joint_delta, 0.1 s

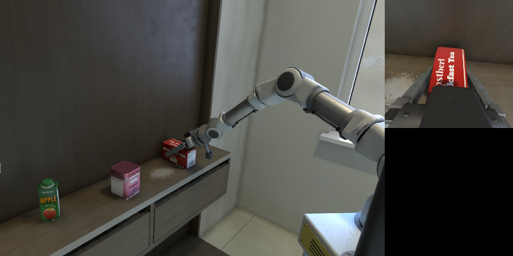R joints -17 69 19 68 -60 -5 34, 690 413 41, 54 54 -64, 71 -71 0, 80. Torso joints 234. Camera -419 518 543, 93 -14 -33, -13 -99 7

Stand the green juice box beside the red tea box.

R488477469528513479512500
